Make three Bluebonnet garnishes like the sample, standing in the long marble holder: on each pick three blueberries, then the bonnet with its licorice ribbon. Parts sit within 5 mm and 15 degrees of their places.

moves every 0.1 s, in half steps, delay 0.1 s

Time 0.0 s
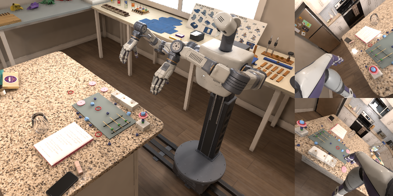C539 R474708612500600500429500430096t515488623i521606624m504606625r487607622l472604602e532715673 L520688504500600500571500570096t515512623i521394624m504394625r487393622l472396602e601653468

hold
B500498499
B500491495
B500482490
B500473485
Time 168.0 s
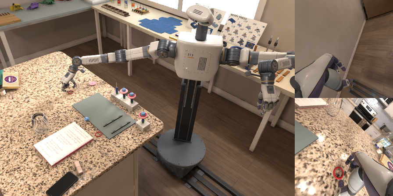C539 R363768598500600500429500429033t516514609i516580609m506543574r490540566l479539560e457717638 L650703479500600500495500600014t515474625i515433625m506457574r490460566l479461560e716668552

R502524496t500501500i500499500
R500520500t500503500i500497500m500500499r500500499l500500499
R500514500t501504497i501495498m500500501r500500501l500499500
R500508500500502500500t501504497r500500501
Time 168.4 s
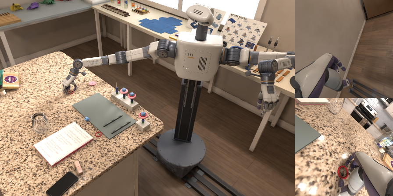C539 R364773598500600500429500429031t516515609i516579610m506543574r490540566l479539559e457720637 L650703479500600500495500600014t515474625i515433625m506457574r490460566l479461560e716668552

R500508502
Rt500505500i500495500
Rl500501500
Rt500501500i500500501
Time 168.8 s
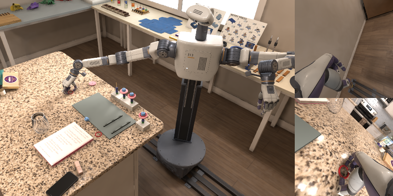C539 R364774598500600500429500430025t516519606i516574607m506543575r490540566l479538560e457720637 L650703479500600500495500600014t515474625i515433625m506457574r490460566l479461560e716668552

Ri500499499m500500498r500501498l500501499
Rm500500497r500500497l500500498
R500504500t500501500i500498500m500500497l500500498
Rm500500497r500500497l500500498
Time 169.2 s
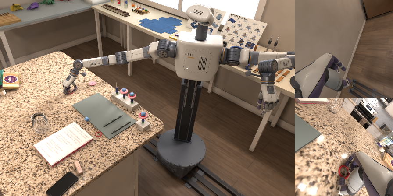C539 R364774598500600500429500430024t516520606i517574607m506543572r490540564l479539558e457720637 L650703479500600500495500600014t515474625i515433625m506457574r490460566l479461560e716668552

R500496500i500498500
R500484500t500502499l500500499
R506464498500498500500i500498500m500500499
R518444496500494500500
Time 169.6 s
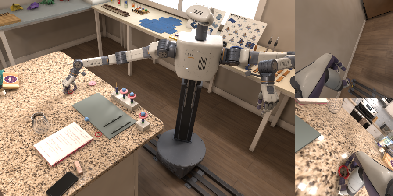C539 R364772598500600500429500430023t516520606i517573607m506543570r490540562l478540556e457720637 L650703479500600500495500600014t515474625i515433625m506457574r490460566l479461560e716668552

R540434490500488500500
R566430482500484500500i500497499l501500499
R588432479500482500500e538516560
R600440477500478500500e540516558
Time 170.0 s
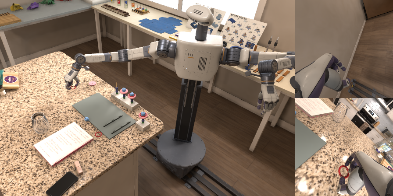C539 R373760596500600500434500425022t516521606i517573607m506543569r490540562l479540556e460720645 L650703479500600500495500600014t515474625i515433625m506457574r490460566l479461560e716668552

R606448475500476498500e540516550
R608454473500472498500e536516538
R610460471500472498500e534516534
R610464471498470498500
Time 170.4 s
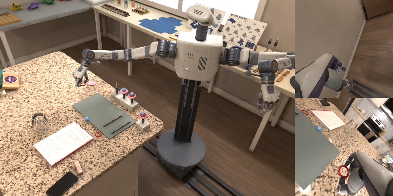C539 R393750591499600501448500415022t517521606i517572607m506543569r491540562l479540556e468723655 L650703479500600500495500600014t515474625i515433625m506457574r490460566l479461560e716668552

R612468471498470498500
R614468471500470498500
R614472469500470498500
R614472469500470496500
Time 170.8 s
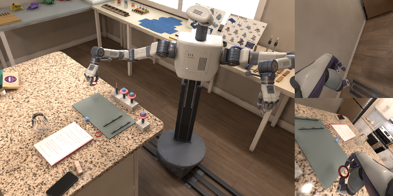C539 R415743586498600501465500406022t517521606i517572607m506543569r491540562l479540556e475726660 L650703479500600500495500600014t515474625i515433625m506457574r490460566l479461560e716668552

R614476469500470496500e518504514
R616478469500472498500e518502514
R616482469498474498500e516504512
R618482469498474498500
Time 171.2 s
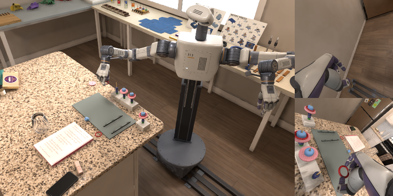C539 R437739580499600501483500402022t517521606i517572607m506543569r491540562l479540556e479728664 L650703479500600500495500600014t515474625i515433625m506457574r490460566l479461560e716668552

R612486471500478496500
R602490473500482498500
R582496479500488498500
R560500484498492498500
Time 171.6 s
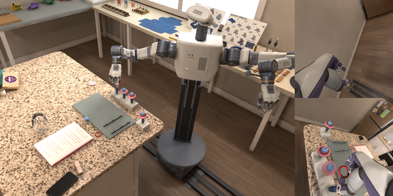C539 R458736575499600500496500400022t517521606i517572607m506543569r491540562l479540556e481729665 L650703479500600500495500600014t515474625i515433625m506457574r490460566l479461560e716668552

R536502490500494498500
R516502494
R504500498
hold
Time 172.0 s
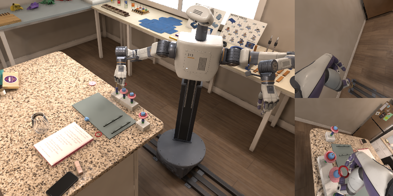C539 R464736574499600501500501400022t517521606i517572607m506543569r491540562l479540556e481729665 L650703479500600500495500600014t515474625i515433625m506457574r490460566l479461560e716668552

hold
R502510500498500500500
R502522498498500502500
R502530498
R500530500
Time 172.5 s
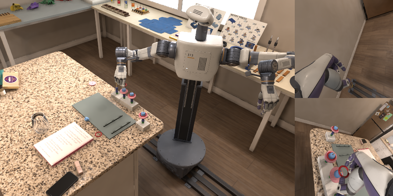C539 R464738573499600500500500400022t517521606i517572607m506543569r491540562l479540556e483730665 L650703479500600500495500600014t515474625i515433625m506457574r490460566l479461560e716668552

R500532500
R500532500
R500530500
R500526502t500501500
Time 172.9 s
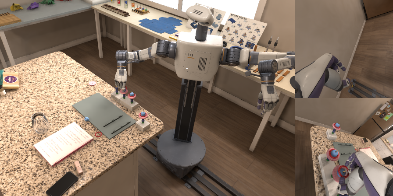C539 R465744573499600500500500400022t517521606i517572607m506543569r491540562l479540556e486732666 L650703479500600500495500600014t515474625i515433625m506457574r490460566l479461560e716668552

R500518500i500499500
R500510500t500499500i500501500
Rt499496500i499503500
Rt499495500i500504500
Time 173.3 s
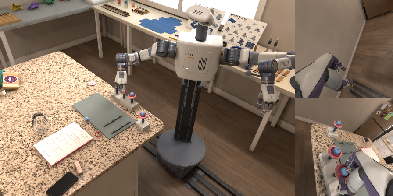C539 R464748573499600500500500400022t517521606i517572607m506543569r491540562l479540556e488733667 L650703479500600500495500600014t515474625i515433625m506457574r490460566l479461560e716668552

hold
Ri500502500m500500502r500500502l500500502
Rt500499500m500500504
R500488500
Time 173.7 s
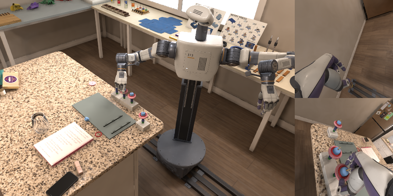C539 R465748573499600500500500400028t516517607i517576607m506543570r491540562l479540556e488733667 L650703479500600500495500600014t515474625i515433625m506457574r490460566l479461560e716668552

R500466500m500500503r500500502l500500502
R496450502t500494508i499508510
R490450508t499493509r500500502
R470466522i499506507
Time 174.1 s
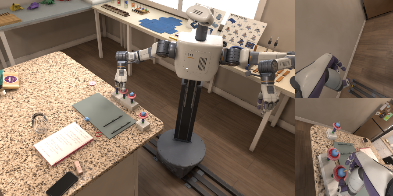C539 R464743574499600500500500400031t516515609i516579611m506543574r491540565l479539559e485732666 L650703479500600500495500600014t515474625i515433625m506457574r490460566l479461560e716668552

R446486542
R424502560t500498502
R414512569
R410518571
